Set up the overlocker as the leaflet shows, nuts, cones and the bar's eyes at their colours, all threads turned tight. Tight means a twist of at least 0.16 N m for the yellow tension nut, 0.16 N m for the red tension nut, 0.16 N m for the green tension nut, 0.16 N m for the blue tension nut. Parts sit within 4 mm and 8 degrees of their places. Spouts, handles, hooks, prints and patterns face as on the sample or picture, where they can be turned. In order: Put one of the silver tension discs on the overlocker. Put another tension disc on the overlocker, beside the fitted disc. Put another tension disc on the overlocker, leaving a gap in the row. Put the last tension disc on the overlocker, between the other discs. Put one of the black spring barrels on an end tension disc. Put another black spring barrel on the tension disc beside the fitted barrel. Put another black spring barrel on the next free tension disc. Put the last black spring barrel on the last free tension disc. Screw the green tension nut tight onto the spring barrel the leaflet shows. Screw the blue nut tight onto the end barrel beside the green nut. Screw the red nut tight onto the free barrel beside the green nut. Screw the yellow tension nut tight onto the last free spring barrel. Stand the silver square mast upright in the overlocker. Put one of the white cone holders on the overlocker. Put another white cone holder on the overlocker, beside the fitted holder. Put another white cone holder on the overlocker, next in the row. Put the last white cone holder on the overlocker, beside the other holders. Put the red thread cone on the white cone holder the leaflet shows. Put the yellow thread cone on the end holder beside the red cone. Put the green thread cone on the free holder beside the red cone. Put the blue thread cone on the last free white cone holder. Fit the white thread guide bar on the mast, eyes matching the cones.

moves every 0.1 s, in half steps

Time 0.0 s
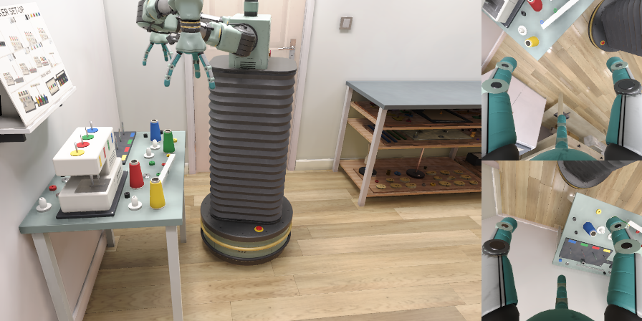C528 R406590676500600500491500400142t500418647i571541647m429541647e426542742 L464573524500600500509500600142t500582647i571459647m429459647e423529577

R503498503 L503496503
hold
R504498501498498499500
R507498501497496497500
R511500499495494496500
R514502499494492495500e500506506
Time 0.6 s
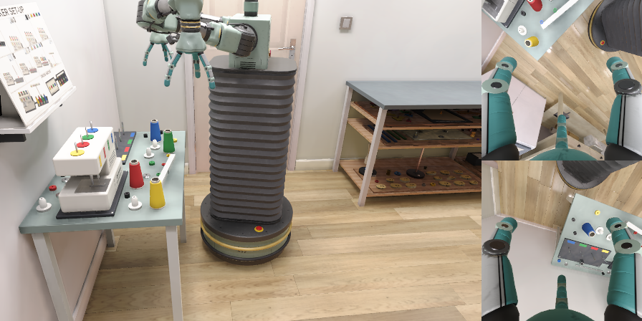C528 R407590675502600499492499400142t500418647i571541647m429541647e426542743 L464573524500600500509500600142t500582647i571459647m429459647e423529577

R518504497492490491500e502504510
R523504498491486489500e502504510
R527502497488484487500e502508513
R530502496485482487500e503512515
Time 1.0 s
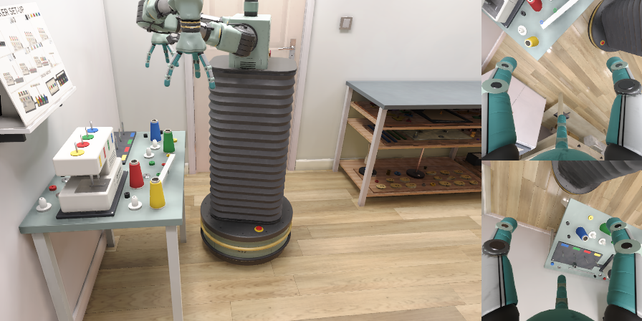C528 R410591675507600495499495400142t500418647i571541647m429541647e426543744 L464573524500600500509500600142t500582647i571459647m429459647e423529577

R534502495482480484500e504510520
R538502493479478482500e504512520
R543500490474476481500e506512524
R547496488473476479500e506514524
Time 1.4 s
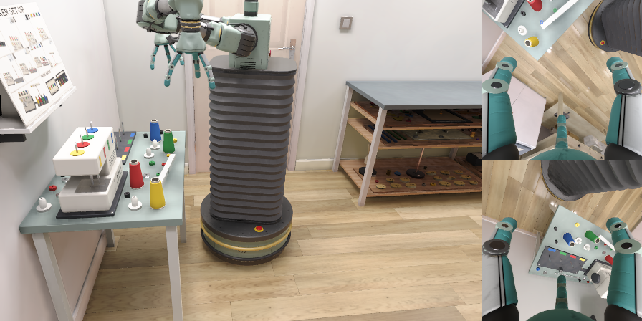C528 R415592673518597485510483402142t500418647i571541647m429541647e427544748 L464573524500600500509500600142t500582647i571459647m429459647e423529577

R550494488469476478500e508514528
R551490486466476478500e508520528
R553484485461476477500e509522532
R554478483457476476500e511520533
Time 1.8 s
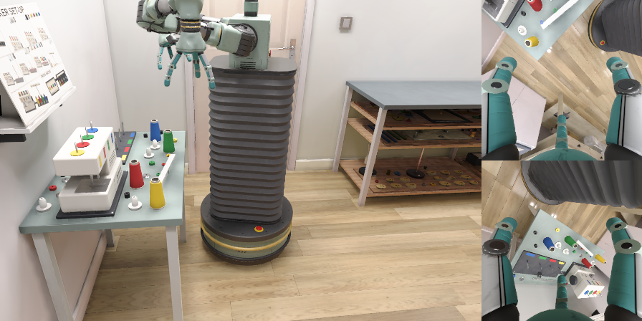C528 R424591670532590471520464409142t500418647i571541647m429541647e428547753 L464573524500600500509500600142t500582647i571459647m429459647e423529577

R555470482454478476500e512516535
R555464482450482475500e514520536
R553456482446486477500e516520537
R548448481443490477500e517522538
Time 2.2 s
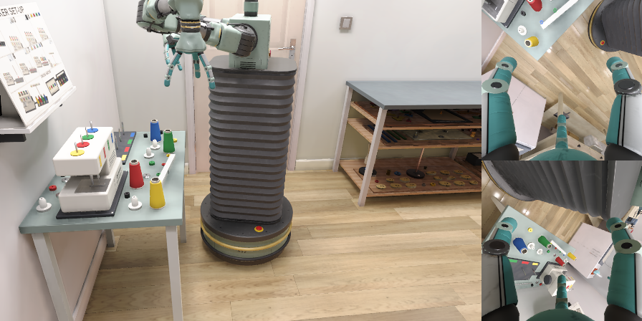C528 R433585666548574453523438425142t500418647i571541647m429541647e430550759 L464573524500600500509500600142t500582647i571459647m429459647e423529577

R541440483440494477500e518524537
R536434483440498477500e518528537
R527426487439504476500e520528538
R518420489437510478500e523524541
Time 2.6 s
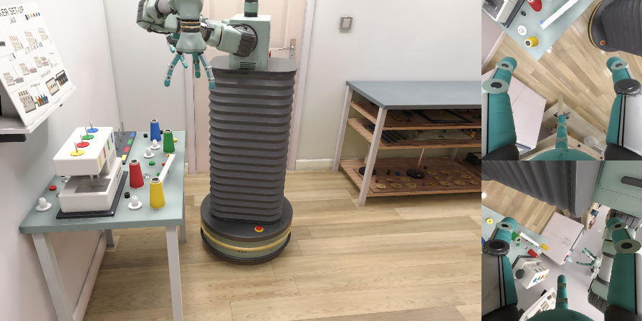C528 R439574662557548434515414451142t500418647i571541647m429541647e434553765 L464573524500600500509500600142t500582647i571459647m429459647e423529577

R505418494439516479500e526522543
R491418498440522477500e527528542
R477416502442528479500e527526539
R464418506445534479500e530528542
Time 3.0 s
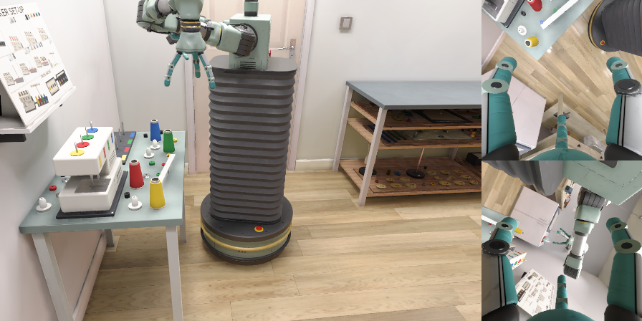C528 R438560660553516416500402482142t500418647i571541647m429541647e438557773 L464573524500600500509500600142t500582647i571459647m429459647e423529577

R448422508450542481500e528520538
R434428512455548482500e528520535
R420436513461554484500e525514529
R409446514469558487500e522514524
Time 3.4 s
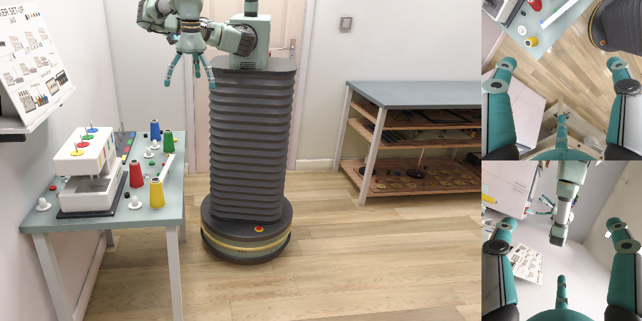C528 R427547661530487405489401510142t500418647i571541647m429541647e443559779 L464573524500600500509500600142t500582647i571459647m429459647e423529577

R397458512477562490500e517508520
R390472511488564492500e511504512
R386486510498566496500e505492507
R387498508510564498500e500488503 L502498501
